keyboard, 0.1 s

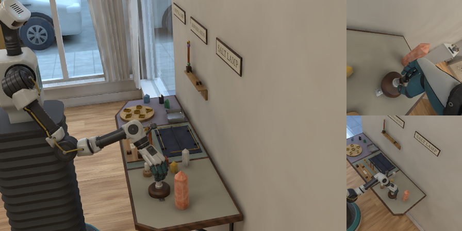R -105 960 1379, 1 100 1, 77 0 -63, 31, tips 15 24 124, 21 70 126, 4 69 125, -12 70 122, -28 72 109. Base. Camera 1049, -2 44 90, 100 4 0

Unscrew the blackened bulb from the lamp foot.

> d1 s1 e12 x1
